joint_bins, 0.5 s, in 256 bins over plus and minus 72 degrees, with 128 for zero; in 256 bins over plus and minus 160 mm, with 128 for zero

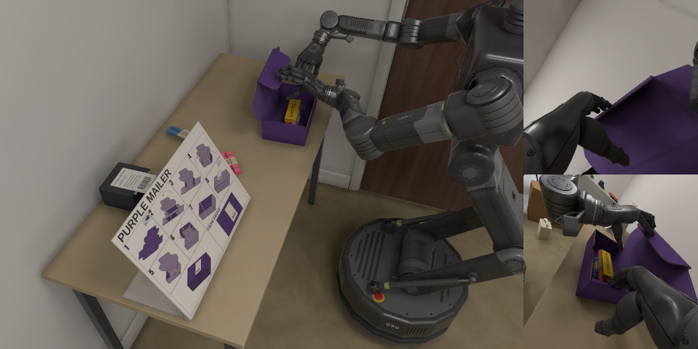R joints 49 37 -37 62 94 -75 -73, 547 -246 867, 6 17 -98, 23 96 18, 76, tips 15 1 125, 21 93 125, 4 93 125, -13 93 121, -27 94 108. L joints 51 -4 -90 63 -56 -87 106, 588 -66 949, 92 18 -34, -33 -7 -94, 94, tips 15 9 124, 21 -98 127, 4 -102 125, -12 -102 122, -28 -102 104. Torso joints 329. Base. Camera 226 1121 1769, 24 -66 -71, -93 -36 1

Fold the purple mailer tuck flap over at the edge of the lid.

128 128 128 128 128 128 128 201 128 128 128 128 128 128 128 128 128 128 128 128 128 128 128 129 130 140 137 151 136 113 244 128 128 128 128 126 128 128 128 128 128 128 128 128 128 128 128 128 128 128
